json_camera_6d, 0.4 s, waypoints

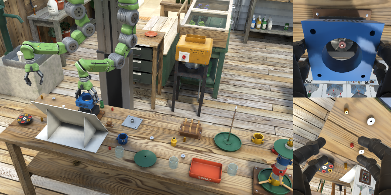R -788 -105 2025, 3 90 44, 96 -16 24, 54, tips 18 -35 146, 18 35 147, -18 35 146, -18 -35 146. L -397 8 1904, 0 81 59, 96 17 -22, 106, tips 18 61 148, 18 -61 148, -18 -61 148, -18 60 148. Base. Camera 1270, 1 -81 -58
{"right": {"position": [-0.788, -0.105, 2.025], "rotation": [-0.287, -0.416, 0.863, 0.957, -0.157, 0.243], "gripper": 0.054, "thumb": [0.018, -0.035, 0.146], "index": [0.018, 0.035, 0.147], "middle": [-0.018, 0.035, 0.146], "ring": [-0.018, -0.035, 0.146]}, "left": {"position": [-0.397, 0.008, 1.904], "rotation": [0.276, -0.566, 0.777, 0.961, 0.166, -0.220], "gripper": 0.106, "thumb": [0.018, 0.061, 0.148], "index": [0.018, -0.061, 0.148], "middle": [-0.018, -0.061, 0.148], "ring": [-0.018, 0.060, 0.148]}, "base": [0.000, 0.000, 0.000]}

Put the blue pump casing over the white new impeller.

{"right": {"position": [-0.788, -0.105, 2.025], "rotation": [-0.287, -0.417, 0.862, 0.957, -0.156, 0.243], "gripper": 0.054, "thumb": [0.018, -0.035, 0.146], "index": [0.018, 0.035, 0.147], "middle": [-0.018, 0.035, 0.146], "ring": [-0.018, -0.035, 0.146]}, "left": {"position": [-0.397, 0.040, 1.927], "rotation": [0.275, -0.565, 0.778, 0.961, 0.166, -0.220], "gripper": 0.091, "thumb": [0.018, 0.032, 0.149], "index": [0.018, -0.016, 0.147], "middle": [-0.018, -0.017, 0.147], "ring": [-0.018, 0.015, 0.146]}, "base": [0.000, 0.000, 0.000]}
